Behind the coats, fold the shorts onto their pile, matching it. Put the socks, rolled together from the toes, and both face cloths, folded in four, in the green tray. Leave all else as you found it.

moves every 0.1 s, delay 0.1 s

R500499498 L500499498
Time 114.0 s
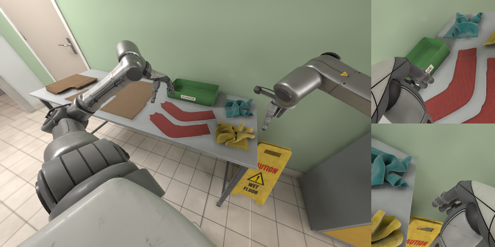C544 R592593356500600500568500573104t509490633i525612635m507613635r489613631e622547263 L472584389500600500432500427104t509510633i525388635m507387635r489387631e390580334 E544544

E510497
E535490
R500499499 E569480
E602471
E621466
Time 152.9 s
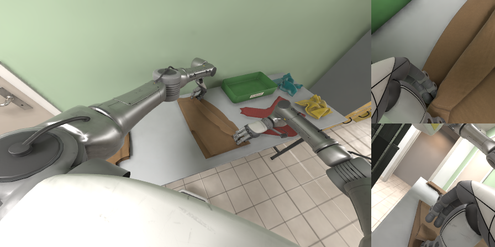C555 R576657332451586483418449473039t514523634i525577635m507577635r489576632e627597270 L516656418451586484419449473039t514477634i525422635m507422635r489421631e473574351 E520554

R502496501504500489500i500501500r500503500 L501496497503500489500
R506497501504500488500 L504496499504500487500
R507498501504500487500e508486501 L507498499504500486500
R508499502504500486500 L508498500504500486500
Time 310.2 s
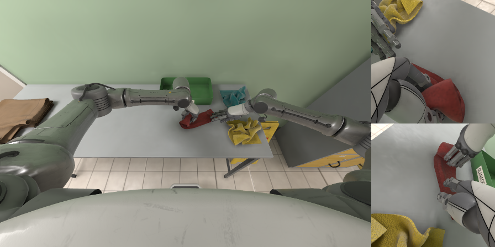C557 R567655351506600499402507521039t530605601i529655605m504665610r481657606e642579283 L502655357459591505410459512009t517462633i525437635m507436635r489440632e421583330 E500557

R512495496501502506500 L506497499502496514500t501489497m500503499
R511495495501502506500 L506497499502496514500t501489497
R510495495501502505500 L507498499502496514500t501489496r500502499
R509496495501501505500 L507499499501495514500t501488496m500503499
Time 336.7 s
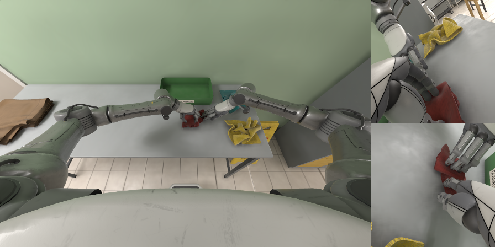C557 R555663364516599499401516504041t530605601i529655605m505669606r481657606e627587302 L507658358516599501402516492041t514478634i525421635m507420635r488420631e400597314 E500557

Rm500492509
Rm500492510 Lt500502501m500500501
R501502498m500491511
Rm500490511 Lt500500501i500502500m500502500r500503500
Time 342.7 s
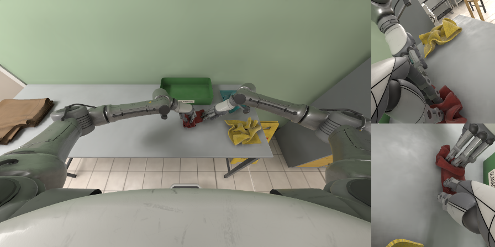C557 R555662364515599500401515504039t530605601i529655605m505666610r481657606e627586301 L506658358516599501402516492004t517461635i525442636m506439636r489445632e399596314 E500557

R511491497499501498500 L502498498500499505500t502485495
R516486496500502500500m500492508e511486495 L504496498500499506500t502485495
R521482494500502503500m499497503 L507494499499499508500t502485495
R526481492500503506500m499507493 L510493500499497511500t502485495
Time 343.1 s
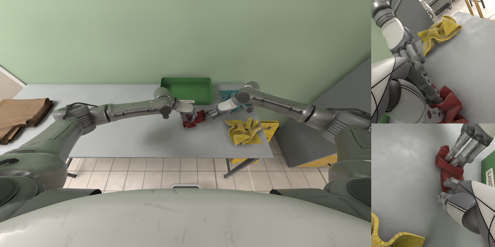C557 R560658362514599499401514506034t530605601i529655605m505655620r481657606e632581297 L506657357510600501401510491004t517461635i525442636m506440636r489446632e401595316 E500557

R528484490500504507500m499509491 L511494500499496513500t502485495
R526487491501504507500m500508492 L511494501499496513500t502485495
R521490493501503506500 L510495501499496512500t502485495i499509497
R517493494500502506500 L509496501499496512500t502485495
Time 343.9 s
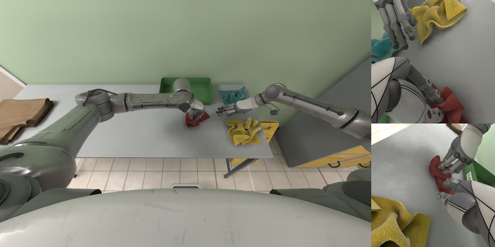C557 R576651357497600500401497514039t530605601i529655605m505666610r481657606e643575283 L513654359475597495405475481003t517461635i525443636m506440636r489447632e422588328 E500557

R510497496501502502500 L509499502497495512500t502485495r500501500
R509497495500502502500 L509499502497496512500t502485495
R509498495500501502500 L509500502497496512500t502485495
R509497496500501502500 L509500503497495512500t502485495
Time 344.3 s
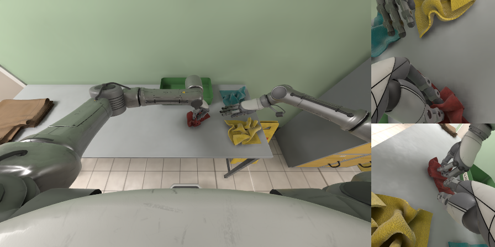C557 R580650356494600500402494516039t530605601i529655605m505666610r481657606e645573280 L517653360459591488413458476003t517461635i525443636m506441636r489447632e435584331 E500557

R509498495501501502500 L510501504497495511500t502485495
R508498495 L510502504497495511500t502485495
R507498496500501501500 L510502505496495511500t502485495
R507498496500502501500 L510502505496495511500t502485495
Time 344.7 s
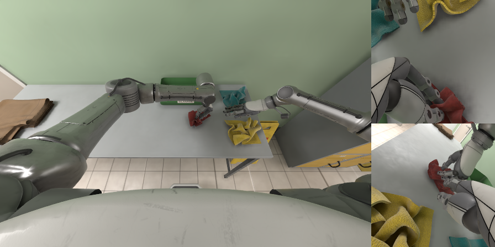C557 R584649354491600501402491517039t530605601i529655605m505666610r481657606e647572277 L520654362446582480423442473003t517461635i525443636m506441635r489447632e450581332 E500557

R507498496500502501500 L510503505497496511500t502485495
R505498496500501502500 L509502503498496509500t502485495
R503498497 L507501502498497507500t502485495
R502499498 L504501502499498505500t502485495
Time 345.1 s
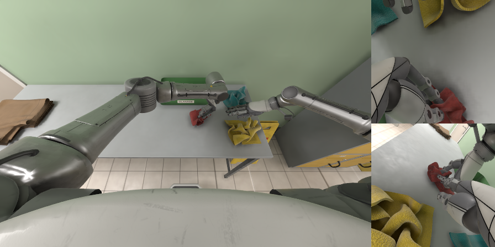C557 R587649353489599501403489519039t530605601i529655605m505666610r481657606e647572274 L524655364437572472434431471003t517461635i525443636m506441635r489447632e465579330 E500557

R500499499500501500500 L502500501500499503500t502485495
Lt502485495
R499499499 L499499498500500500500t502485495
Lt502485495
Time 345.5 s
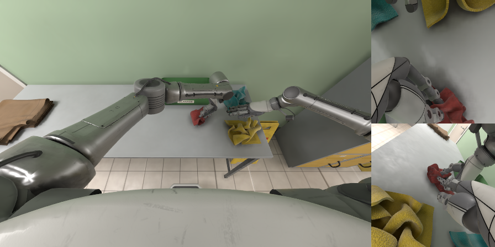C557 R587649353488599501403488520039t530605601i529655605m505666610r481657606e648572274 L525655364434569470437428471003t517461635i525443636m506441635r489447632e469579329 E500557

Lt502485495
Lt502485495
Lt502485495
L498498498501500498500t501488496i499506498m500502499r500498500
L496496497503500494500t499499499i500494500m501493500r500492500
L494495497504500491500t498512500i501480501m501484500r500481500
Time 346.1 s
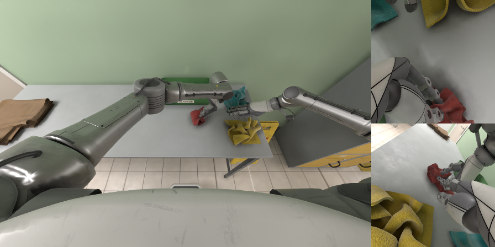C557 R587649353488599501403488520039t530605601i529655605m505666610r481657606e647572274 L525655364436571471436429471003t517461635i525443636m506440636r489446632e465579330 E500557

L493495497504500490500t497517499i500480499m500488499r500477501
L494497497505500489500t497516500i500485499m500487500r500486499
L494498496505500489500t499508500r500491499e468504503
L494498496505500488500
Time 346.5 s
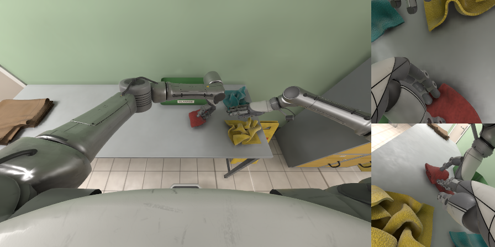C557 R587649353488599501403488520039t530605601i529655605m505666610r481657606e648572274 L524654363447581476426442466039t514477634i525421635m507423635r489424631e450581332 E500557

L493498497505500488500
L493498497505500488500
L493499496505500488500
L493500496505500487500
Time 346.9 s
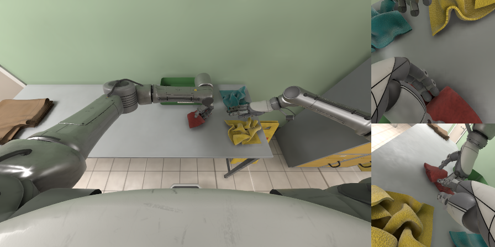C557 R587649353488599501403488520039t530605601i529655605m505666610r481657606e648572274 L522654363461591483418458462042t514479634i525420635m507420635r489420631e437585331 E500557

L493501496505500487500
L493501497505500487500
L493502497506500486500
L494502497506500486500
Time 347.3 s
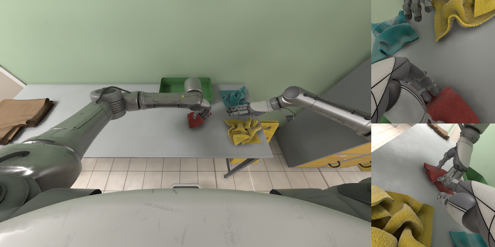C557 R587649353488599501403488520039t530605601i529655605m505666610r481657606e648572274 L521654362479597491411477460042t514479634i525420635m507420635r489420631e424591326 E500557

L494503496506500487500
L495504497506500486500
L496504498506500486500
L497505498506500486500
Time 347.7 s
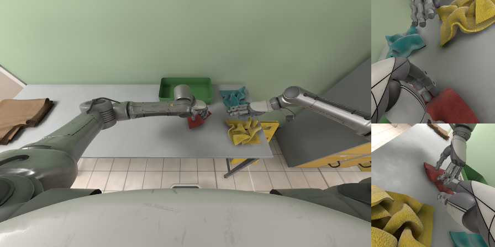C557 R587649353488599501403488520039t530605601i529655605m505666610r481657606e648572274 L519656361498600499409498459042t514479634i525420635m507420635r489420631e414600319 E500557

L497506498506500486500t500499500
L497505498505500489500
L498503498503500494500
hold
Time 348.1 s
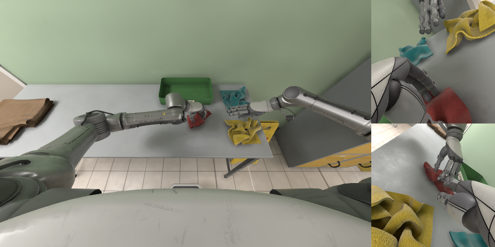C557 R588649353488599501403488520039t530605601i529655605m505666610r481657606e648572274 L519657362514599507410516460042t514479634i525420635m507420635r489420631e409605313 E500557

hold
hold
hold
hold
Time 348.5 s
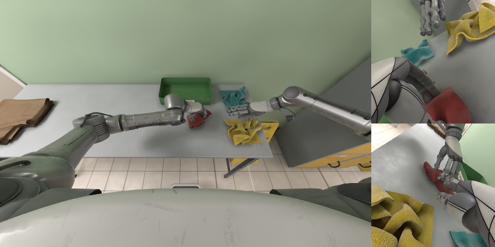C557 R588649353488599501403488520039t530605601i529655605m505666610r481657606e648572274 L519657362515598508410517460042t514478634i525420635m507420635r489420631e409606312 E500557

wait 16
Lt500501500
hold
hold
L501498500497499503500t500499500i500501500m500502500r500501500
L503493501496499506500m500501500r500504500
L502490501496500506500t500495499i499503499m500502499r500505500
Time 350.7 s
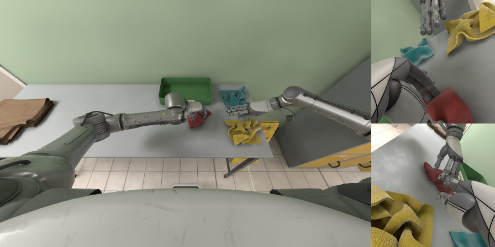C557 R588649353489599501403488520039t530605601i529655605m505666610r481657606e648572274 L520656362511599505410512459041t514478634i525421635m507421635r489422631e411604314 E500557

L498489499497500505500t501489498i499506499m500503499r500505500
R499498498 L493491496499501503500t501488498i499507499m500503499
L491494494t500502501i500500501m500501501r500498500
L489497494501502498500e488495498
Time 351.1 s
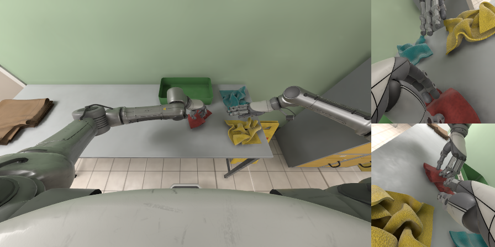C557 R587649353488599501403488520039t530605601i529655605m505666610r481657606e648571274 L518653361506600503409507459027t516469633i524427635m507424635r489426631e409600317 E500557

L489499494501502496500i501497501r500497500
L491502495502501494500
L493504496502501494500
L495507497502501494500
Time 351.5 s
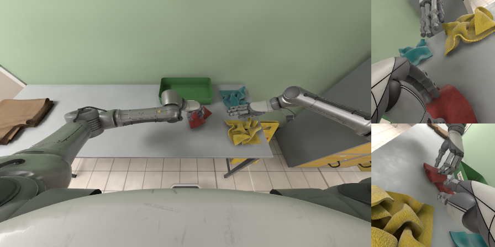C557 R588649353488599501403488520039t530605601i529655605m505666610r481657606e648572274 L515653359513599505409514461035t514475634i525424636m507424636r489423631e404601313 E500557

L497508499502500495500
L499510499502500496500
L499509499
L499509499
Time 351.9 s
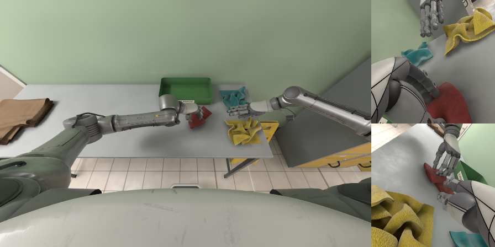C557 R588649353488599501403488520039t530605601i529655605m505666610r481657606e648572274 L515657359519598507410520462035t514475634i525424636m507424636r489423631e403605309 E500557

L499507499500500499500t500501500
L499505499
L499506499m500499500
hold
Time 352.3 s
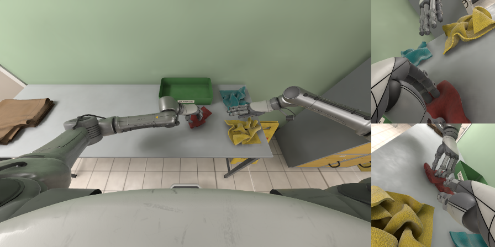C557 R588649353488599501403488520039t530605601i529655605m505666610r481657606e648572274 L515658360520598507410521462034t515474634i525424636m507424635r489423631e403606309 E500557

Lt500502501
Lt499503501
hold
hold
Lt499504501i499499499
hold
hold
Lt499504501
hold
Lt499505501i501500501
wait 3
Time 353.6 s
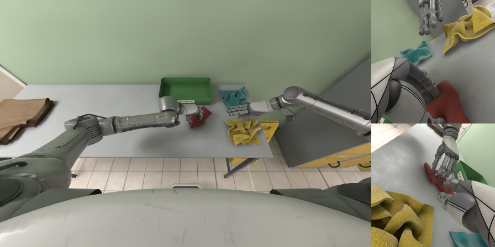C557 R588649353488599501403488520039t530605601i529655605m505666610r481657606e648572275 L515658360519598507410521462035t514475634i525423635m507423635r489423631e403606310 E500557

Lt499505501
hold
Lt499506501
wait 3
L499505499501500498500t500500501i500503500m500502500r500502500
L500505499502500495500t501496500i500505500m500505500r500505500
L501506499503500494500t501495500i500505500
L501506500503500493500t501495500i500505500m500505500r500505500
L501505500503500492500i500506500m500505500r500505500
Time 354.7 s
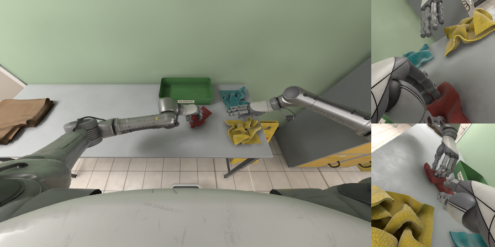C557 R588649353488599501403488520039t530605601i529655605m505666610r481657606e648572275 L516658360525596510411527463026t515470634i525428636m507427635r489427631e402609306 E500557

L501505500503500491500t500497500i500506500m500505500r500505500
L501505499503500491500i500507500m500506500r500505500
L500506499503500491500t500498501i500507500m500506500r500505500
L500505499502500494500t500499501i500508499m500506499r500505500
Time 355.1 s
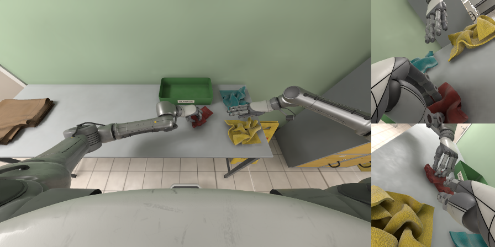C557 R588649353488599501403488520039t530605601i529655605m505666610r481657606e648572275 L517658360536592514415539465016t516465634i525434636m507432636r489433632e401613302 E500557

Lt500498501i499508499m500507499r500506500
Lt500498500i499508499m500507499r500506500
Lt501497500i499508499m500506499r500506500
Lt501496500i500508498m500507499r500507499
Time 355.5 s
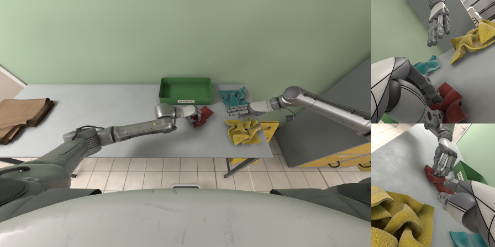C557 R588649353488599501403488520039t530605601i529655605m505666610r481657606e648572275 L517658360539591516416542465007t516462634i525440637m507438636r489439632e401613301 E500557

Lt500501500i500506498m500507499r500507499
Li499503499m499504499r500507499
L499505500500499500500t501494498i498506498m499503498
Lt501488497i498508497m499504497
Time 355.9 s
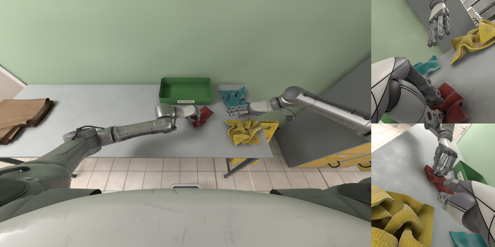C557 R588649353488599501403488520039t530605601i529655605m505666610r481657606e648572275 L517658360539590516416543466005t516463634i526443636m507441636r488445632e401614300 E500557

Lt502485496i498510496m500505497
Lt501485496
Lt501486496
Lt501486496
Lt501486496
Lt501486496
Lt501487496
Lt501487496
Lt501486496
Lt501486496
Lt501486496
Lt501486496
Lt501486496
Lt501486496
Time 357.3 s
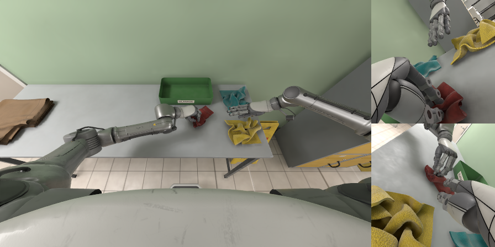C557 R588649353488599501403488520039t530605601i529655605m505666610r481657606e648572275 L517658360539590516417543465003t517461634i526444636m506441636r488446632e401614300 E500557

Lt501486495
Lt501486495i497511496m499506498
Lt501486495
Lt501486496r500504498
Lt501486496
Lt501486495
Lt501486495
Lt501486495
Lt501486495
L499504499t501486496
L500501499499500502500t501486496
L501497499498500504500t501486496
L504491500498500506500t501485495
L506486500497500507500t501485495
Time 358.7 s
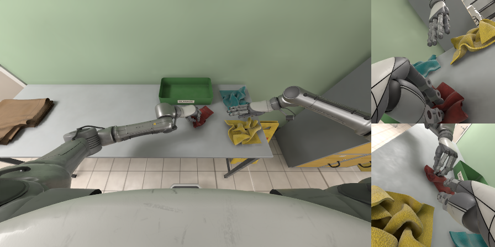C557 R588649353488599501403488520039t530605601i529655605m505666610r481657606e648572274 L517657360536592515415539464002t517461635i526444636m506441636r488447632e402612302 E500557

L507484501496500509500t501485496
L508485502496499510500t501485496
L510487503496498510500t501485495
L510489504496498510500t502485495
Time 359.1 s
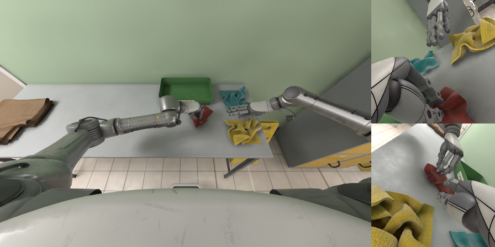C557 R588649353488599501403488520039t530605601i529655605m505666610r481657606e648572274 L520652361524597510411526462002t517461635i526444636m506441636r488449631e407606310 E500557

L510492505496498510500t502485495
L510494504495498510500t502485495
L510496504495498510500t502485495
L510496504496499510500t502485495
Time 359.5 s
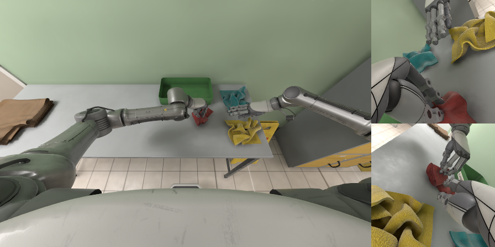C557 R588649353489599501403488520039t530605601i529655605m505666610r481657606e648572274 L524649363510599504410510458002t517461635i526444636m506441636r488449631e415600319 E500557

L509496504496499511500t502485495
L509497504495499511500t502485495
L510498504495499510500t502485495
L509498504496499509500t502485495
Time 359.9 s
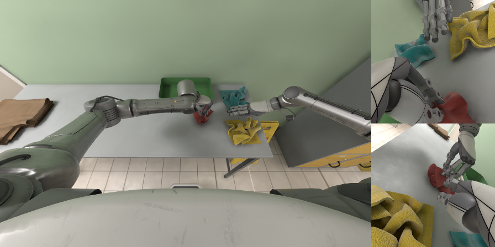C557 R588649353489599501403488520039t530605601i529655605m505666610r481657606e648572274 L527649364494600497410494457002t517461635i526444636m506441636r488449631e425593326 E500557

L507498503497499508500t502485495
L505498502498499506500t502485495
Lt502485495
L500499499t502485495
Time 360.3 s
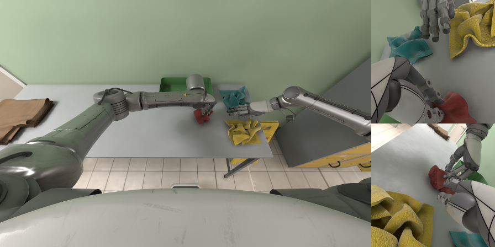C557 R587649353488599501403488520039t530605601i529655605m505666610r481657606e648571274 L530648366484598492412483456002t517461635i526444636m506441636r488449631e432589329 E500557

Lt502485495
Lt502485495
Lt502485495
Lt502485495
Lt502485495
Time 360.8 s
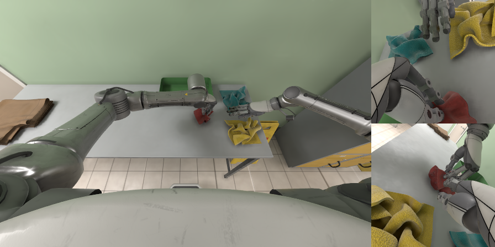C557 R587649353488599501403488520039t530605601i529655605m505666610r481657606e648571274 L530648366484598492412483456002t517461635i526444636m506441636r488449631e432590329 E500557

Lt502485495
Lt502485495
Lt502485495
Lt502485495
Lt502485495
Lt502485495
Lt502485495
Lt502485495
Lt502485495
Lt502485495
Lt502485495
Lt502485495
Lt502485495
Lt502485495
Lt502485495
Lt502485495
Lt502485495
Lt502485495
Lt502485495
Lt502485495
Lt502485495
Lt502485495
Lt502485495
Lt502485495
Lt502485495
Lt502485495
Lt502485495
Lt502485495
Lt502485495
Lt502485495
Lt502485495
Lt502485495
Lt502485495
Lt502485495
Lt502485495
Lt502485495
Lt502485495
Lt502485495
Lt502485495
Lt502485495
Lt502485495
Lt502485495
Lt502485495
Lt502485495
Lt502485495
Lt502485495
Lt502485495
Lt502485495
Lt502485495
Lt502485495
Lt502485495
Lt502485495
Lt502485495
Lt502485495
Lt502485495
Lt502485495
Lt502485495
Lt502485495
Lt502485495
Lt502485495
Lt502485495
Lt502485495
Lt502485495
Lt502485495
Lt502485495
Lt502485495
Lt502485495
Lt502485495
Lt502485495
Lt502485495
L500498499499500502500t502485495
L501497500497500504500t502485495
L502496501496500507500t502485495
L503495501495499510500t502485495
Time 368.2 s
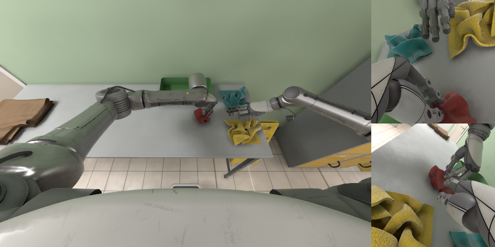C557 R587649353489599501403488520039t530605601i529655605m505666610r481657606e648572274 L530648366481598490413478456002t517461635i526444636m506441636r488449631e436587330 E500557

L505494501495499511500t502485495
L505495501494499512500t502485495
L505496502494499512500t502485495
L505497502494499512500t502485495
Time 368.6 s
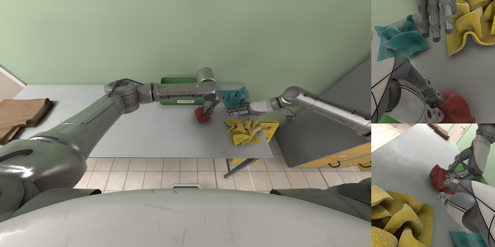C557 R587649353489599501403488520039t530605601i529655605m505666610r481657606e648571274 L532646366466592481418461458002t517461635i526444636m506442636r488449631e448581333 E500557

L506498502495499511500t502485495m500505498
L506499502495499511500t502485495
L506500503494499512500t502485495
L507501503494499512500t502485495e551484491
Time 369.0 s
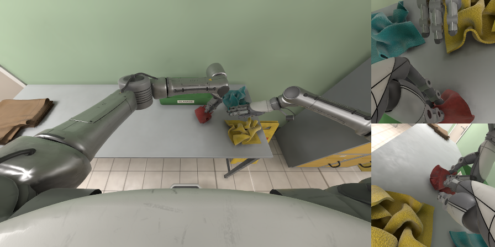C557 R587649353489599501403489520039t530605601i529655605m505666610r481657606e648571274 L534646368452583473427445461002t516462635i526445636m506442636r488449631e464576332 E500557

L508502503494498511500t502485495e557483486
L508502504495498511500t502484495e569485476
L506501502496499508500t502484495e561491472
L502499500499500504500t502484495e538497480
